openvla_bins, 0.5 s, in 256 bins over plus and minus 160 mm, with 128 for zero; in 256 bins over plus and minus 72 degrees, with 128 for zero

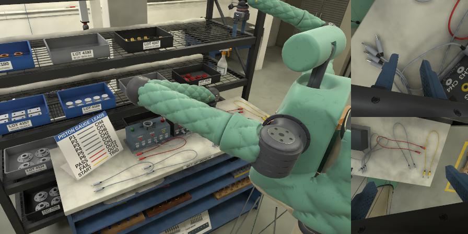R 380 -509 1538, -3 84 55, 60 -42 68, 110. L 170 69 1481, -13 90 43, -82 -34 46, 36. Camera 957, 3 -84 -55

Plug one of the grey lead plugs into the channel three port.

128 128 128 128 128 128 255 159 138 125 136 70 88 84
